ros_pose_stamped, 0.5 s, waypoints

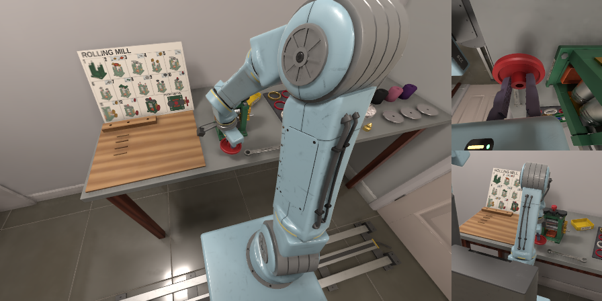R 438 44 74, 6 -11 -99, 97 24 3, 24. Base. Camera 14 166 556, 61 -16 -78, -25 -97 0
pose: {position: {x: 0.4381, y: 0.0441, z: 0.0737}, orientation: {x: 0.616, y: 0.786, z: -0.028, w: 0.058}}
gripper: {position: 0.0241}
base: {forward: 0.0000, left: 0.0000, turn_left: 0.000}

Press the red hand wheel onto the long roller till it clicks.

pose: {position: {x: 0.4634, y: -0.0595, z: 0.0964}, orientation: {x: 0.638, y: 0.731, z: 0.195, w: -0.145}}
gripper: {position: 0.0000}
